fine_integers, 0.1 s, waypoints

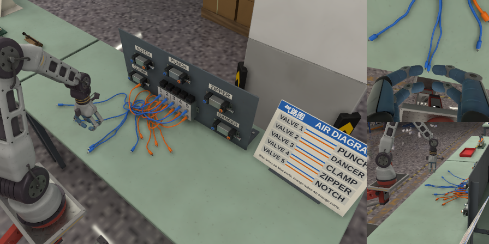R 634 149 125, -8 -2 -100, 25 -97 0, 15, tips 18 -15 131, 18 16 131, -18 15 131, -18 -15 131. Base. Camera 278 -740 1089, 50 45 -74, 65 -76 -2
63442,14924,12519,31049,3970,-1312,1522,1834,-1541,13060,1842,1581,13052,-1842,1515,13069,-1842,-1523,13053,0,0,0

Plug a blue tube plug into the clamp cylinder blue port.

61969,14404,12414,31304,1588,-1359,1488,1844,-1612,13106,1842,1627,13081,-1842,1552,13097,-1842,-1570,13084,66,-2,0
